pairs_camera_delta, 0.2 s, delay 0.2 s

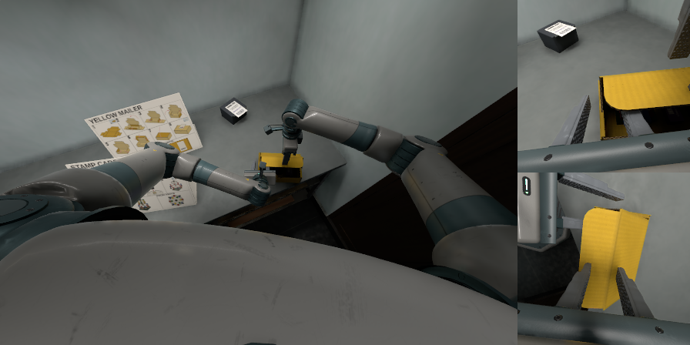R 115 -67 800, 0 45 89, 5 -89 45, 45. L 9 -44 870, 3 -46 89, 100 0 -3, 48. Base. Camera 874, 0 -45 -90

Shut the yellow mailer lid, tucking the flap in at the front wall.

R: position x=+0 y=+0 z=+0 | L: position x=-16 y=+22 z=-45 rotation rx=-3.1 ry=+1.0 rz=+3.4 | base forward=+0 left=+0 turn_left=+0.0
